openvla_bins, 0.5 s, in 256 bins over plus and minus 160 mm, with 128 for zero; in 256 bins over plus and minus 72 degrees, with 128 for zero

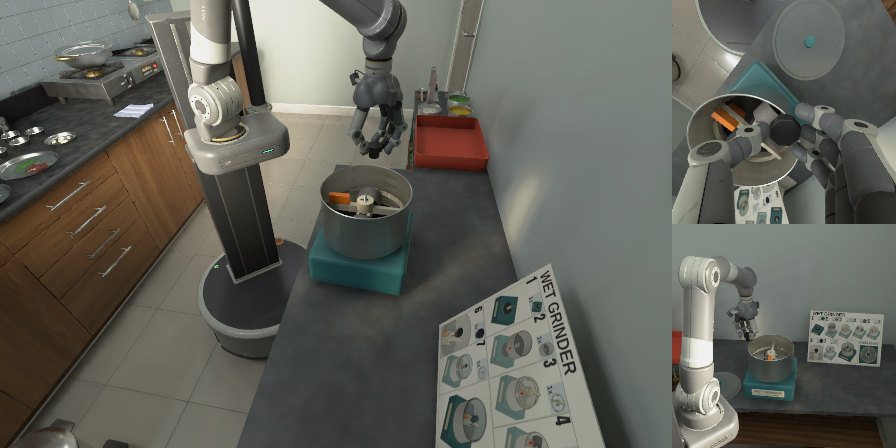R 99 -206 856, 3 75 66, 87 -35 35, 38, tips 0 -30 176, 30 22 177, 0 31 179, -30 22 177. Base. Camera 727, -3 -75 -66

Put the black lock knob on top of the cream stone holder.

107 177 71 127 112 113 38 128 128 128 128 128 128 128 130 128 128 128 128 128 128 128
